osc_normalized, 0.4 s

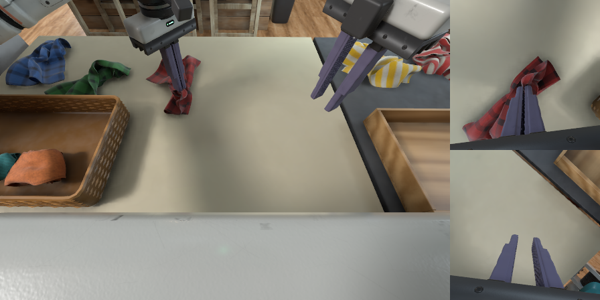R 389 -189 906, 0 0 -100, -87 -50 0, 26. L 520 120 826, 0 0 -100, -77 64 0, 2. Base. Head 0 60. Camera 137 0 1146, 50 0 -87, 0 -100 0

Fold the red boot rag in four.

[0.038, 0.158, -0.033, 0.000, 0.000, 0.000, 0.60, 0.020, 0.111, 0.122, -0.103, 0.011, 0.142, 1.00, 0.000, 0.000, 0.000, 0.000, 0.000]
